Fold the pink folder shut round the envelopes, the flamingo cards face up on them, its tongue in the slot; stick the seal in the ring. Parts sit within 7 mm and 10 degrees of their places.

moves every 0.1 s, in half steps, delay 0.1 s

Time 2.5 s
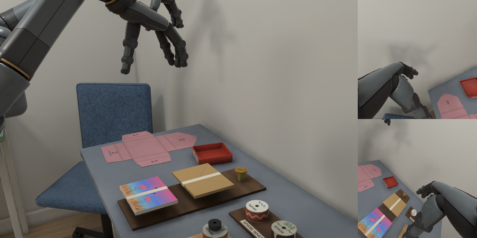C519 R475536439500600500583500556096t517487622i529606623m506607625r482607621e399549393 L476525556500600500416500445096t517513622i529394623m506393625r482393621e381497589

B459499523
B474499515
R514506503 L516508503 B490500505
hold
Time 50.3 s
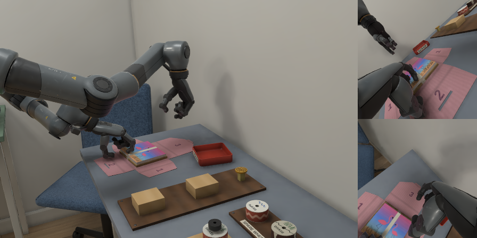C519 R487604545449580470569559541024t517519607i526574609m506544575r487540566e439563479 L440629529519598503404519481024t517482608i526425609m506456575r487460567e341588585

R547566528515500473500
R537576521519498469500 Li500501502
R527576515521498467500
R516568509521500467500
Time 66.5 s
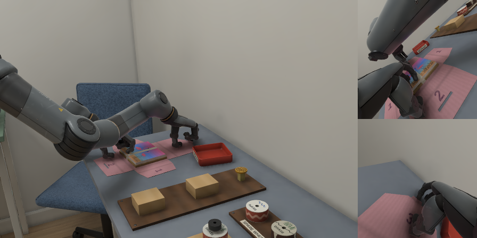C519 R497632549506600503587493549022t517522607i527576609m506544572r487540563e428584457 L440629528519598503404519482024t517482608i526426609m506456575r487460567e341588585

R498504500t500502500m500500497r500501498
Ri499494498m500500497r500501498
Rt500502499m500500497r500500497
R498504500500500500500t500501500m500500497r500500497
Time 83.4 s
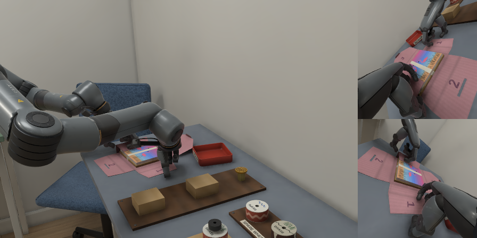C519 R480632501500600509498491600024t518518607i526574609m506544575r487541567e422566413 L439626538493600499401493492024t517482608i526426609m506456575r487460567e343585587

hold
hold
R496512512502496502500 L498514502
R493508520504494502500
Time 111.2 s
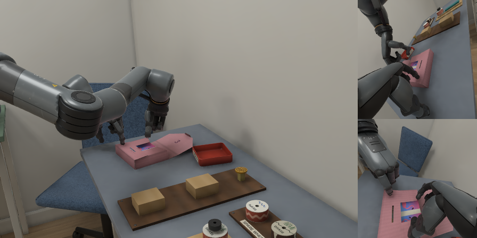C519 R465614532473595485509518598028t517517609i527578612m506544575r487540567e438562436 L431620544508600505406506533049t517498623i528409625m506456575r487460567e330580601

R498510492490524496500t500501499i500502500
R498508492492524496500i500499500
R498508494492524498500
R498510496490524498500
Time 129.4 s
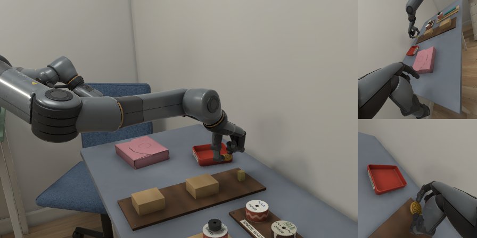C519 R521615486500600500577500564015t517523608i526566609m506544567r487540559e430555417 L415606559507600505406505533049t517498623i528408625m506456575r487460567e312569612

R418498563502496502500
R418498563
R418496563500496500500m500501498r500501499
R420496565500494500500
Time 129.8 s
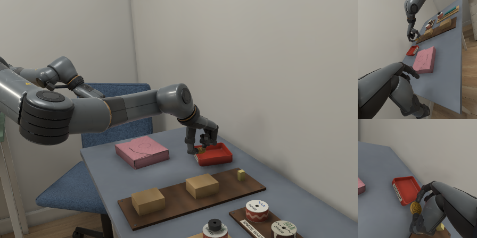C519 R503615499500600500575500566015t517523608i526566610m506544565r487541558e428557414 L415606559507600505406505533049t517498623i528408625m506456575r487460567e312569612

R418498565
R418498563500496502500
R420502563500496502500
R420506563502496500500
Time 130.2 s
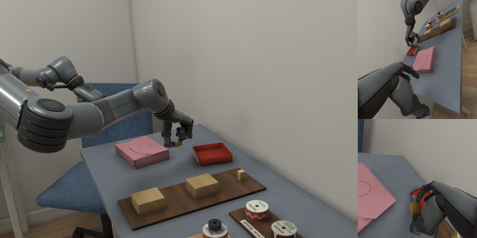C519 R486614513500600500573500568016t517524608i526566610m506545563r487542557e427562417 L415606559507600505406505533049t517498623i528408625m506456575r487460567e312569612

R420508563502496500500
R424510558500496500500
R430512554500496500500e503530530
R443510544500496502500
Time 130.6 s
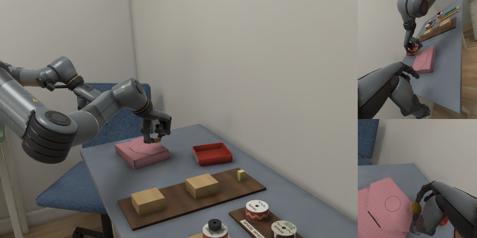C519 R469616526500600500571500570016t517524608i526566610m506545563r487542557e426570422 L415606559507600505406505533049t517498623i528408625m506456575r487460567e312569612

R459506533
R479504517
R492502504
hold
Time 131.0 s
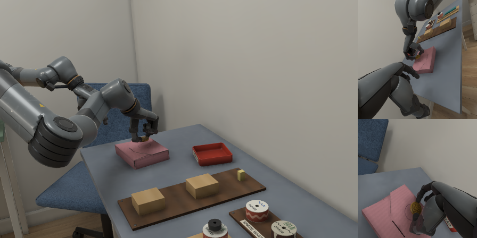C519 R462618532499600500570501571016t517524608i526566610m506545563r487542557e427573425 L415606559507600505406505533049t517498623i528408625m506456575r487460567e312569612

hold
hold
R502516500
R504530500
R504528500
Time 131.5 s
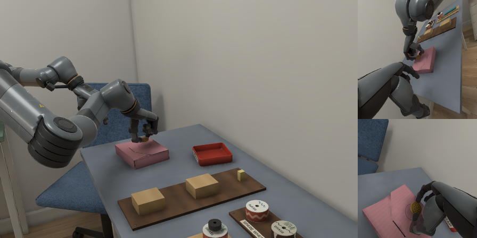C519 R462620531499600500570501571016t517524608i526566610m506545563r487542557e426574425 L415606559507600505406505533049t517498623i528408625m506456575r487460567e312569612

R502520500
hold
R498506498500500498500
hold
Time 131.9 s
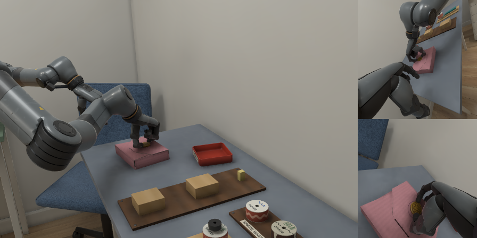C519 R463623531499600500570500571016t517524608i526567610m506545563r487542557e425575426 L415606559507600505406505533049t517498623i528408625m506456575r487460567e312569612

hold
Rt501504498i500494497
Rt500501499i500498499
R500504500t500499500i500501500
R500504500t500498500
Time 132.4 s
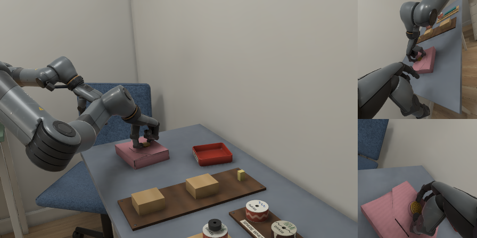C519 R463623531500600500570500571016t517524607i526568610m506545563r487542557e425575426 L415606559507600505406505533049t517498623i528408625m506456575r487460567e312569612

Rt500497500i500502500
Rt500497500i500503500
Rt500495500i501508500m500500502r500499501
Rt500495500i501511500m500499506r500499505
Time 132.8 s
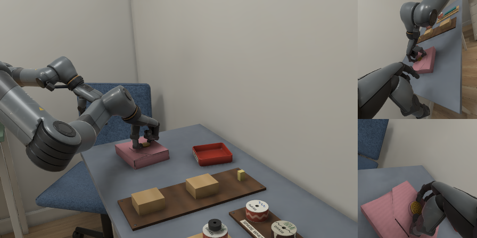C519 R463624531500600500570500571020t517521607i526569609m506545563r487542557e425575426 L415606559507600505406505533049t517498623i528408625m506456575r487460567e312569612

Ri501510500m500498507r500499505
Ri501507500m500499507r500499506
R500498500m500500505r500499505
R500486498496500504500m500501504
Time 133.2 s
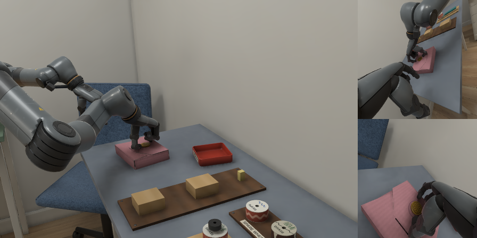C519 R463624531500600500570500571028t517516607i527579608m506543572r487540563e425575425 L415606559507600505406505533049t517498623i528408625m506456575r487460567e312569612

R496472492494500506500i500499500r500500502
R485472476492500508500i500496500
R475484461488500510500
R479504469490500510500i500497500
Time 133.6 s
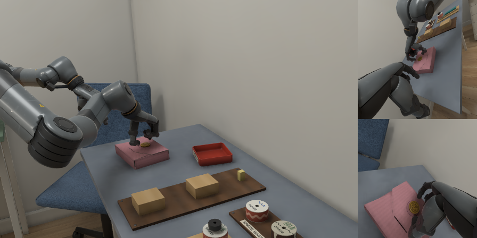C519 R461619529496600497570505571029t517516607i527579609m506544575r487540566e426572424 L415606559507600505406505533049t517498623i528408625m506456575r487460567e312569612

R492520486492500506500
R500524500494500504500
R502518502
R498512500498500502500i500501501
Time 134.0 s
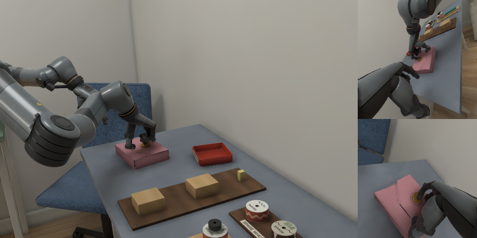C519 R458622525491599491569513571027t517516607i527574607m506544575r487540566e426571423 L415606559507600505406505533049t517498623i528408625m506456575r487460567e312569612

Ri500503502
hold
Ri500503503
hold
R498512498i500504503
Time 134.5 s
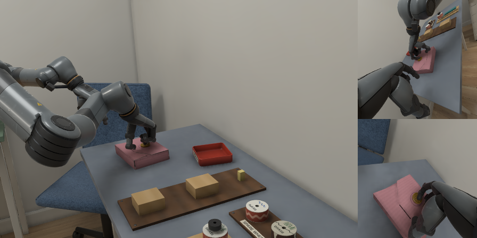C519 R458622525491599491570513571027t517516607i527574608m506544575r487540566e426571423 L415606559507600505406505533049t517498623i528408625m506456575r487460567e312569612

R498516498i500504503
Ri500505503
Ri500505504
Ri500506504
hold
R498512496i501507504
R498488494
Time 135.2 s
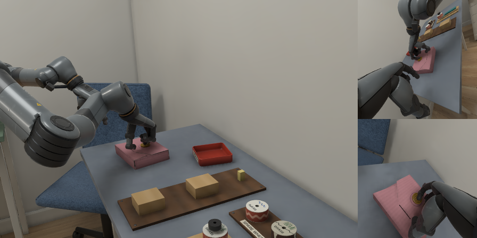C519 R458622525492599492570512571026t517516607i526574608m506544575r487540566e426571423 L415606559507600505406505533049t517498623i528408625m506456575r487460567e312569612

R500458492i501507503
R503432480
R505422462i500497498
R504428446i500495497e496436452
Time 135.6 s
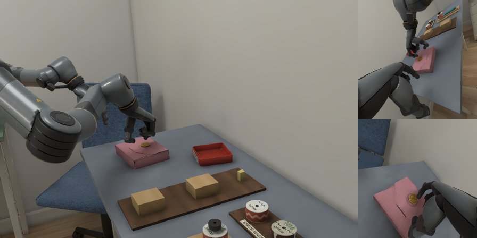C519 R459612522490599490569514571030t517516607i527581612m506544575r487540566e427564419 L415606559507600505406505533049t517498623i528408625m506456575r487460567e312569612

R508438440
R508452446500500502500
R507464460
R503478480
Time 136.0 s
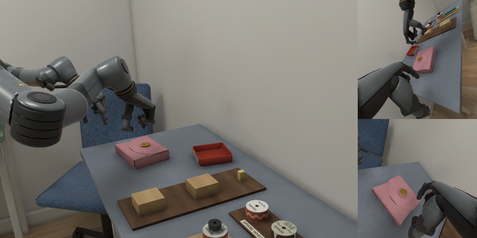C519 R460599510490599491569514571028t517516607i527576609m506544575r487540566e424551409 L415606559507600505406505533049t517498623i528408625m506456575r487460567e312569612

hold
R500500500
hold
hold
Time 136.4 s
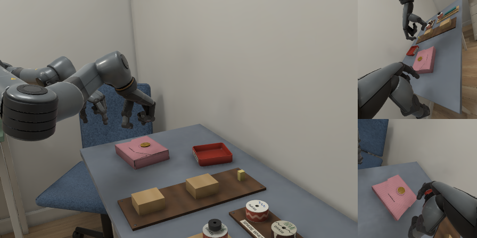C519 R460598508490599490569514571028t517516607i527576609m506544575r487540566e424550408 L415606559507600505406505533049t517498623i528408625m506456575r487460567e312569612

hold
hold
hold
hold
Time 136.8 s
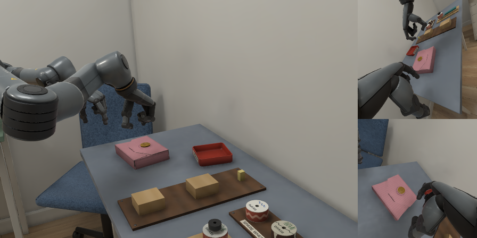C519 R460598508490599490569514571028t517516607i527576609m506544575r487540566e424550408 L415606559507600505406505533049t517498623i528408625m506456575r487460567e312569612

hold
hold
hold
hold
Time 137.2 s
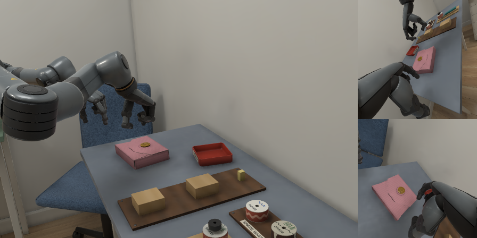C519 R460598508490599490569514571028t517516607i527576609m506544575r487540566e424550408 L415606559507600505406505533049t517498623i528408625m506456575r487460567e312569612

done
